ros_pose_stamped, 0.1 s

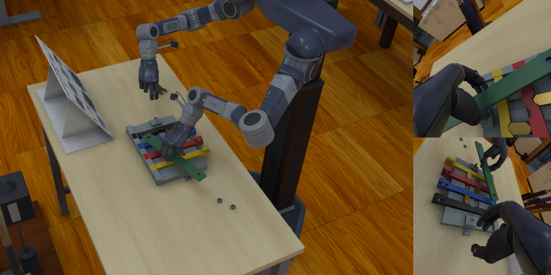R 439 -200 972, -1 0 -100, 36 93 0, 35, tips 14 22 124, 24 71 125, 7 71 126, -10 40 66, -22 39 59. L 493 106 933, 0 4 -100, -95 -31 -1, 30, tips 15 -24 124, 24 -69 126, 7 -69 125, -10 -43 56, -22 -42 51. Base. Camera 1056 1321 2307, -36 -63 -69, -89 45 5
right_pose: {position: {x: 0.4386, y: -0.2004, z: 0.9716}, orientation: {x: -0.182, y: -0.983, z: 0.000, w: 0.004}}
right_gripper: {position: 0.0347}
right_thumb: {thumb_x: 0.0145, thumb_y: 0.0216, thumb_z: 0.1242}
right_index: {index_x: 0.0237, index_y: 0.0712, index_z: 0.1250}
right_middle: {middle_x: 0.0068, middle_y: 0.0713, middle_z: 0.1256}
right_ring: {ring_x: -0.0096, ring_y: 0.0402, ring_z: 0.0662}
right_little: {little_x: -0.0216, little_y: 0.0388, little_z: 0.0593}
left_pose: {position: {x: 0.4931, y: 0.1055, z: 0.9332}, orientation: {x: -0.810, y: 0.587, z: 0.014, w: 0.017}}
left_gripper: {position: 0.0298}
left_thumb: {thumb_x: 0.0155, thumb_y: -0.0241, thumb_z: 0.1240}
left_index: {index_x: 0.0244, index_y: -0.0687, index_z: 0.1255}
left_middle: {middle_x: 0.0073, middle_y: -0.0691, middle_z: 0.1250}
left_ring: {ring_x: -0.0100, ring_y: -0.0426, ring_z: 0.0561}
left_little: {little_x: -0.0219, little_y: -0.0417, little_z: 0.0510}
base: {forward: 0.0000, left: 0.0000, turn_left: 0.000}

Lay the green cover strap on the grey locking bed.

right_pose: {position: {x: 0.4384, y: -0.2004, z: 0.9716}, orientation: {x: -0.182, y: -0.983, z: 0.000, w: 0.003}}
right_thumb: {thumb_x: 0.0146, thumb_y: 0.0211, thumb_z: 0.1242}
right_index: {index_x: 0.0240, index_y: 0.0705, index_z: 0.1250}
right_middle: {middle_x: 0.0068, middle_y: 0.0714, middle_z: 0.1256}
right_ring: {ring_x: -0.0096, ring_y: 0.0402, ring_z: 0.0663}
right_little: {little_x: -0.0211, little_y: 0.0397, little_z: 0.0587}
left_pose: {position: {x: 0.4766, y: 0.0551, z: 0.9334}, orientation: {x: -0.765, y: 0.643, z: 0.014, w: 0.014}}
left_gripper: {position: 0.0153}
left_thumb: {thumb_x: 0.0195, thumb_y: -0.0570, thumb_z: 0.1111}
left_index: {index_x: 0.0218, index_y: -0.0511, index_z: 0.1201}
left_middle: {middle_x: 0.0057, middle_y: -0.0528, middle_z: 0.1188}
left_ring: {ring_x: -0.0101, ring_y: -0.0428, ring_z: 0.0558}
left_little: {little_x: -0.0216, little_y: -0.0417, little_z: 0.0512}
